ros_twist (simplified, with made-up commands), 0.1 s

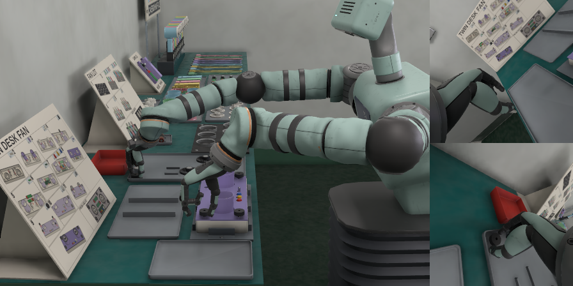R 742 -212 19, 0 0 -100, 64 -77 0, 18, tips 12 18 104, 13 61 105, 6 37 62. L 526 328 132, 0 0 -100, -100 0 0, 18, tips 13 -17 105, 13 -61 105, 5 -36 62. Base. Camera 453 1460 618, 3 -96 -29, -100 -3 -1

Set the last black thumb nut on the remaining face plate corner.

right_twist: {linear: {x: 0.000, y: 0.000, z: 0.000}, angular: {x: 0.00, y: 0.00, z: 0.00}}
right_gripper: {position: 0.019}
right_thumb: {thumb_x: 0.000, thumb_y: 0.000, thumb_z: 0.000}
right_index: {index_x: 0.000, index_y: -0.014, index_z: -0.001}
right_middle: {middle_x: 0.000, middle_y: 0.000, middle_z: 0.000}
left_twist: {linear: {x: 0.000, y: 0.000, z: 0.000}, angular: {x: 0.00, y: 0.00, z: 0.00}}
left_gripper: {position: 0.018}
left_thumb: {thumb_x: 0.000, thumb_y: 0.000, thumb_z: 0.000}
left_index: {index_x: 0.000, index_y: 0.000, index_z: 0.000}
left_middle: {middle_x: 0.000, middle_y: 0.000, middle_z: 0.000}
cmd_vel: {linear: {x: 0.000, y: 0.000}, angular: {z: 0.00}}
